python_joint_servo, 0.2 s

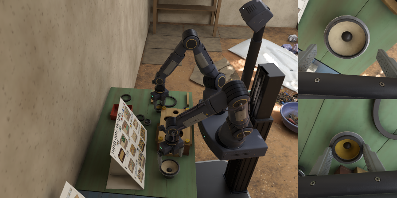R joints -28 38 -42 117 8 31 53, 398 -241 54, 0 0 -100, -92 -39 0, 55. L joints 4 22 -1 108 -26 51 -58, 426 270 130, 0 0 -100, -94 -35 0, 109. Torso joints 530. Base. Camera 655 1145 1209, -10 -78 -61, -99 13 1
right.servo_j([-0.492, 0.656, -0.737, 2.046, 0.146, 0.539, 0.924])
right.gripper.move(0.055)
left.servo_j([0.075, 0.387, -0.017, 1.888, -0.448, 0.884, -1.011])
left.gripper.move(0.109)
torso.move(0.530)
base.move(0.000, 0.000, 0.000)

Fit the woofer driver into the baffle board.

right.servo_j([-0.610, 0.553, -0.821, 2.038, 0.081, 0.656, 0.967])
right.gripper.move(0.045)
left.servo_j([0.075, 0.386, -0.018, 1.890, -0.448, 0.883, -1.011])
